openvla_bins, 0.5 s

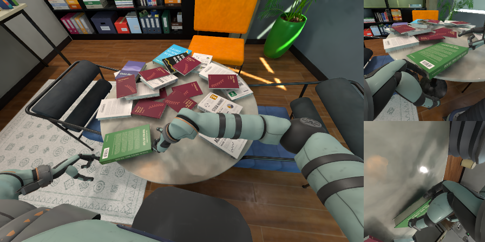R -103 69 507, -57 -19 80, -29 96 3, 40, tips 13 3 104, 12 73 106, 5 37 62. L -320 175 470, 70 48 53, -6 78 -63, 38, tips 13 -3 104, 15 -71 106, 5 -36 62. Base. Head 13 46. Camera 1265, -5 -52 -85

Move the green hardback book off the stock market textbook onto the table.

129 132 138 128 128 128 137 128 128 128 128 130 127 128 128 128 126 134 138 128 128 128 137 128 128 128 126 124 127 128 128 128 128 128 128 128 128
